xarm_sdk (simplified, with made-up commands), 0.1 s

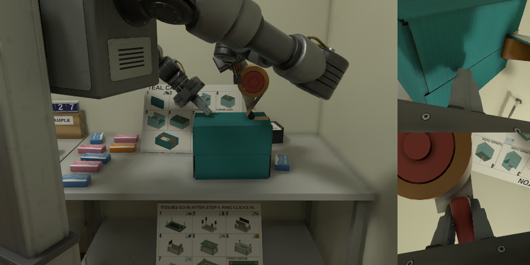R 658 -109 382, 89 29 -35, -44 76 -48, 22. L 613 -28 217, 15 -71 -69, 14 -68 72, 0. Base. Camera -464 -610 517, 83 48 -30, 50 -87 -1
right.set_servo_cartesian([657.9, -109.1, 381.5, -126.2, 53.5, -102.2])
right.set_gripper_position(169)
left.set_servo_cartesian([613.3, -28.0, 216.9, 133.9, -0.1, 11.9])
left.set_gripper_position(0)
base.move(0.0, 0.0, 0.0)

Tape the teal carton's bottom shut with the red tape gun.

right.set_servo_cartesian([647.9, -91.0, 375.8, -125.5, 52.6, -101.1])
right.set_gripper_position(0)
left.set_servo_cartesian([649.0, -18.7, 216.2, 134.1, 0.1, 1.3])
base.move(-0.1, 0.0, 0.0)
